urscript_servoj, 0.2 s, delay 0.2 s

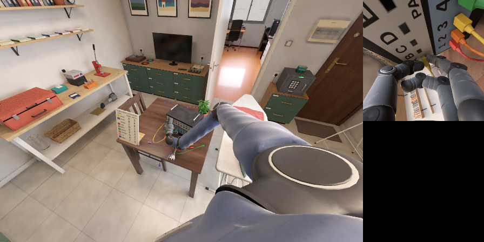R joints 61 37 -125 77 66 -64 -73, 938 -415 900, 91 -40 -12, 12 52 -85, 0, tips 0 -9 166, 15 15 177, -15 -25 119. Torso joints 911. Base. Camera 126 -51 1731, 61 -39 -69, -54 -84 0
servoj([1.0601, 0.6492, -2.1759, 1.3384, 1.1539, -1.1217, -1.2788])
rq_move(255)
set_thumb([0.000, -0.009, 0.166])
set_index([0.015, 0.015, 0.177])
set_middle([-0.015, -0.025, 0.119])
set_torso([0.911])
set_base([0.000, 0.000, 0.0000])

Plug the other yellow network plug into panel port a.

servoj([1.0601, 0.6510, -2.1726, 1.3349, 1.1451, -1.1183, -1.2730])
rq_move(253)
set_thumb([0.000, -0.025, 0.168])
set_index([0.015, 0.024, 0.176])
set_base([0.000, 0.000, 0.0001])
